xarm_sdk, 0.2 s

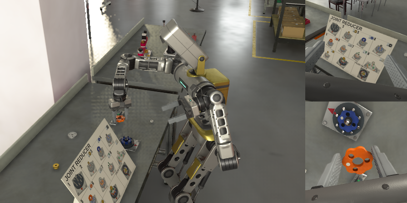R 451 -33 968, 0 0 -100, 99 13 0, 55. L 341 358 1210, 95 -11 -29, -14 -98 -10, 110. Base. Camera 791 1441 1951, -29 -82 -50, -95 32 2
right.set_servo_cartesian([450.8, -33.3, 967.8, -180.0, 0.2, 97.4])
right.set_gripper_position(424)
left.set_servo_cartesian([341.5, 358.0, 1210.4, -160.4, -72.0, -26.9])
left.set_gripper_position(850)
base.move(0.0, 0.0, 0.0)

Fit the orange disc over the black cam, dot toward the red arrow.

right.set_servo_cartesian([446.1, -10.6, 964.1, -180.0, 0.0, 88.2])
right.set_gripper_position(380)
left.set_servo_cartesian([341.4, 358.0, 1210.5, -160.4, -72.0, -27.0])
base.move(-0.1, 0.0, 0.0)
